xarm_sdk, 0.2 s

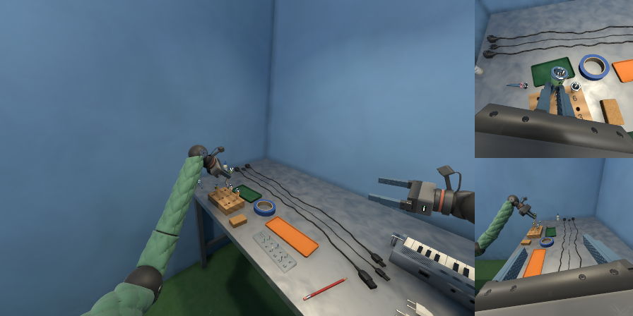R 650 -463 276, 74 65 -16, 67 -73 13, 110. L 971 50 165, 38 -61 -70, -92 -31 -23, 13. Camera 154 -5 573, 93 1 -36, 0 -100 0
right.set_servo_cartesian([650.0, -463.4, 275.7, 140.9, -78.4, 81.1])
right.set_gripper_position(850)
left.set_servo_cartesian([970.5, 50.2, 165.1, -161.7, -42.9, -84.1])
left.set_gripper_position(98)

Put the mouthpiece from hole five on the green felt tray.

right.set_servo_cartesian([650.0, -463.4, 275.6, 140.5, -78.4, 81.5])
left.set_servo_cartesian([979.1, 39.4, 168.7, -160.7, -35.3, -90.5])
left.set_gripper_position(79)
